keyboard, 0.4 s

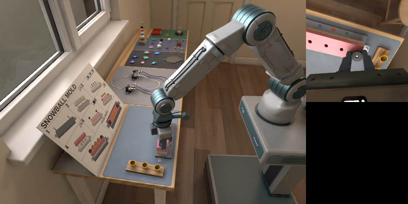R 21 667 529, 0 100 0, 19 0 -98, 26. Base. Camera 740, -2 64 76, 100 3 0

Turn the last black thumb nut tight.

> a1 e48 x13
